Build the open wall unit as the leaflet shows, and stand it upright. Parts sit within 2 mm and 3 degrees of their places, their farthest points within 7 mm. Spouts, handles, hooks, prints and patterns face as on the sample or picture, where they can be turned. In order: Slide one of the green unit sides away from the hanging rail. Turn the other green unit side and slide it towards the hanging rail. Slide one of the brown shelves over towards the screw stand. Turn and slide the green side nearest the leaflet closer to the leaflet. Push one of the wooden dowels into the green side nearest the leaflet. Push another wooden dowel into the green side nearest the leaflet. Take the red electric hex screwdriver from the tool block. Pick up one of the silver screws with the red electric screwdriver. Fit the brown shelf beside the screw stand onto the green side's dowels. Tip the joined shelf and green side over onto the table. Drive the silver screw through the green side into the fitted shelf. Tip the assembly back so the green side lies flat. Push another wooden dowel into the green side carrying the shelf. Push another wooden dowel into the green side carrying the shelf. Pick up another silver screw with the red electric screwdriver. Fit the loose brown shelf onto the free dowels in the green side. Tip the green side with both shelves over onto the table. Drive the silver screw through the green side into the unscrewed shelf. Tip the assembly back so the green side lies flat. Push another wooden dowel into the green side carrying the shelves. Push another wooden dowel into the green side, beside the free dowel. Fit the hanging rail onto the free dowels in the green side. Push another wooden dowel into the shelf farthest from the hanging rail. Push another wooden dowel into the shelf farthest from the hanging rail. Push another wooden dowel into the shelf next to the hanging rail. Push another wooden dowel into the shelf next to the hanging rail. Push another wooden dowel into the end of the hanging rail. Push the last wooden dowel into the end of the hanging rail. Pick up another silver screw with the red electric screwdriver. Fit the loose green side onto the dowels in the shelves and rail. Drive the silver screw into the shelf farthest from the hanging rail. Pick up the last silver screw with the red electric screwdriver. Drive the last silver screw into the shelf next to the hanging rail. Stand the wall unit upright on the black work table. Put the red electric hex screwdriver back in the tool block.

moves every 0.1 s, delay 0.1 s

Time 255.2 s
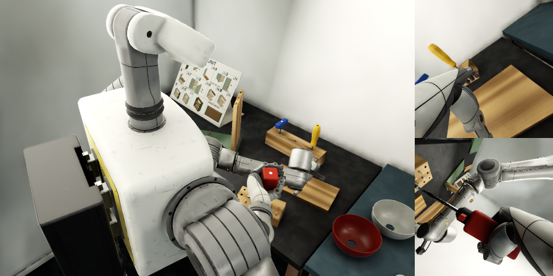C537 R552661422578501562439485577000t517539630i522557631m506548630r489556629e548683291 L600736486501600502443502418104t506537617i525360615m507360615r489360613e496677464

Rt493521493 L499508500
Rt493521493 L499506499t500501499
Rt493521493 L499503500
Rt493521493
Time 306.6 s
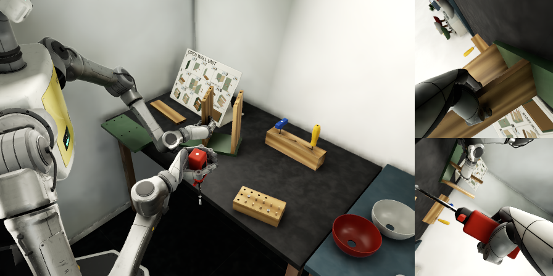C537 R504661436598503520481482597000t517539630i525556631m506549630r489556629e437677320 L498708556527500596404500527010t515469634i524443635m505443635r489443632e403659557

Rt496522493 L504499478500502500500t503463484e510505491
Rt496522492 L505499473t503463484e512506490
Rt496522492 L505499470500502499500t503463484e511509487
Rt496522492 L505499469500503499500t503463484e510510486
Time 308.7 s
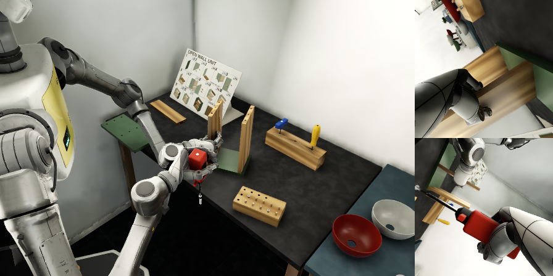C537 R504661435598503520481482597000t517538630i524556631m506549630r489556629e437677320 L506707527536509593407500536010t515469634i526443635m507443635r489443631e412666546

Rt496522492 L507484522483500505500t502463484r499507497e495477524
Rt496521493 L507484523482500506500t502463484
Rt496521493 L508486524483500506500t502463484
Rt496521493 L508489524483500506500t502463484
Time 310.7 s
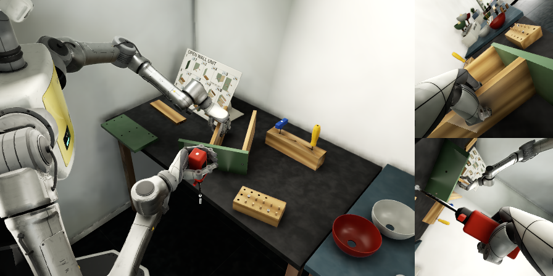C537 R504661436598503520481482597000t517539630i524556631m506549631r489556629e437677320 L512716544508599510406504533010t515468634i525442636m507442635r488443632e406631571

Rt497522493 L497504493494500502500t502463484
Rt497522493i498488495 L497501495496500502500t502463484r501508496
Rt497522493i498487495 L498500496497500501500t502463484
Rt497522492 L498501497t502463484
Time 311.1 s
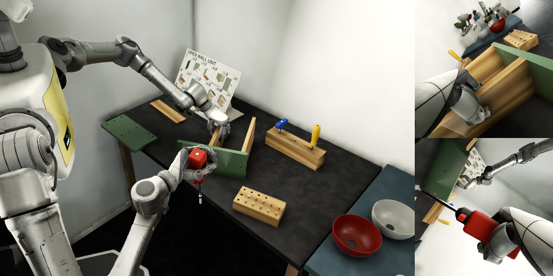C537 R504661436598503520481482597000t517539630i524556631m506549631r489556629e437677320 L511719542504600500405504532010t515469634i525442636m507443636r489443632e409630571

Rt497523492i498488495 L498503498t502463484r500507497
Rt497522492 L498506498t501463484
Rt497522493 L498509498t501463484m499510495
Rt497522493 L498510499t501463484
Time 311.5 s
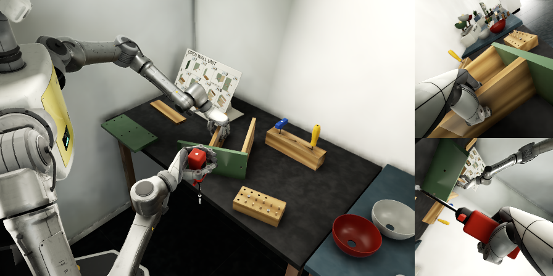C537 R504661435598503520481482597000t517539630i524556631m506549631r489556629e437677320 L511719541505600499405505532010t515468634i525442635m507443635r489443631e409630570

Rt497522493 Lt501463484
Rt497522492 Lt501463484
Rt497523492 Lt504463484i495521490m499511494r500505498
Rt497522492 L496510500500500501500t504463484
Rt497522493 Lt504463484
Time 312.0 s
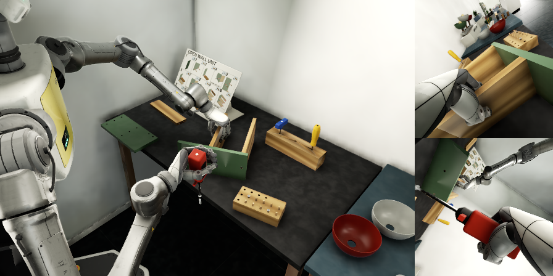C537 R504661435598503520481482597000t517539630i524556631m506549631r489556629e437677320 L512720541505600499405505532010t515468634i526443636m506443635r489443632e410631570

Rt497522493 Lt504463484
Rt497522493 L496510501t504463484
Rt497522492 Lt504463484
R503502499t497523492 Lt504463484
R508508497500500502500t497522492 Lt504463484
R514515495501500503500t497522493 Lt504463484
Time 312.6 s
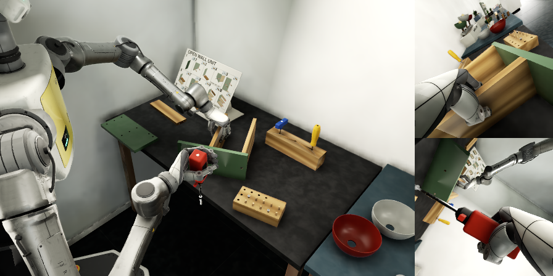C537 R505662435598504520481482597000t517539630i524556631m506549631r489556629e437677320 L512720540505600499405505532010t515468634i527443636m506443635r489443632e410631570

R521521492501500504500t497522493 Lt504463484
R527526490501500505500t497522493 Lt504463484
R530530489501501506500t497523492 Lt504463484
R533531488501501507500t497523492i498489496 Lt504463484
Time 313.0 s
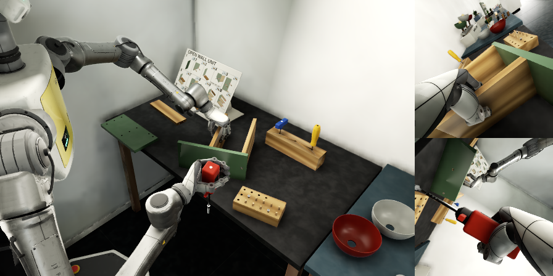C537 R515672431598509520483479596000t517539630i524556631m506549631r489556629e432680321 L512720540505600499405505532010t516468634i527443636m506443635r489443632e410631570

R535530489501500508500t497523492 Lt504463484
R536517497502500509500t497522492e522498508 Lt504463484
R535496507502501510500t497522492i499488495e564467484 Lt504463484
R529476514502502510500t497522492e586444473 Lt504463484
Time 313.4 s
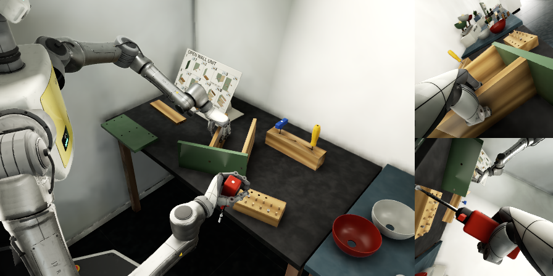C537 R531682429596520520486475596000t517539630i523556631m506549631r489556629e430685329 L512720540505600499405505532010t516468634i527442636m506443635r489443632e410631570

R518463516501502509500t497522492e580438479 Lt504463484
R508457520501501508500t497522493e566444492 Lt504463484
R503455524501501508500t497521493e555452503 Lt504463484
R502456528501501508500t497522493e548458513 Lt504463484
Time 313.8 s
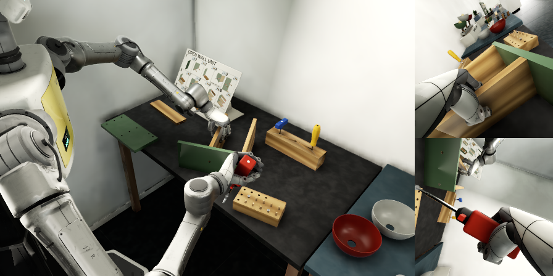C537 R538667437593531518491471595000t517539630i524556631m506549631r489556629e462663322 L512720540505600499405505532010t516468634i527443636m506443635r489443632e410631570

R503459531501501509500t497522492i498489496e544463521 Lt504463484
R506472536502502510500t497522492e537475530 Lt504463484
R509491541502502512500t497522492e529490539 Lt504463484
R510507540503502512500t497522492i499488495e520500541 Lt504463484
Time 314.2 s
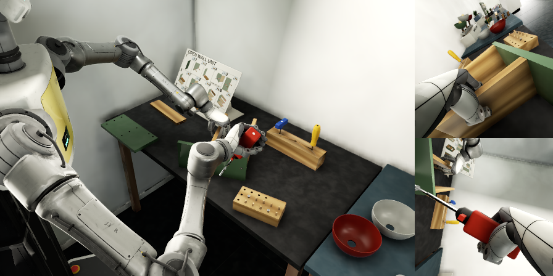C537 R540654451589543517498468595000t517539629i523556631m506549631r489556629e480648332 L512720540505600499405505532010t516468634i527443636m506443635r489443632e410631570

R509517536503502511500t497521492e512507537 Lt504463484
R511525523503503513500t497521493e505509528 Lt504463484
R514533506504506518500t497521493r500498499e499509515 Lt504463484
R516542494506509523500t497521493i498489496e496509507 Lt504463484
